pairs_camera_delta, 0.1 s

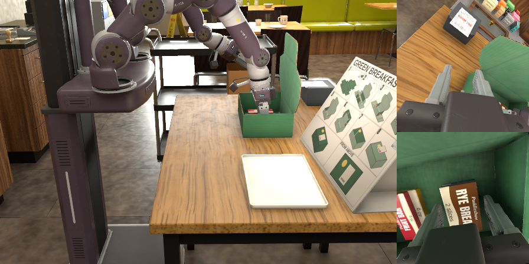R 223 -37 1366, 16 91 38, -2 38 -92, 72. L 206 -259 1552, 84 50 21, 23 1 -97, 40. Base. Camera 520, -2 -92 -38

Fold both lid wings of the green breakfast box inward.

R: position x=-1 y=-4 z=-1 | L: position x=+0 y=+0 z=+0 rotation rx=+0.1 ry=+0.0 rz=+0.0 | base forward=+0 left=+0 turn_left=+0.0
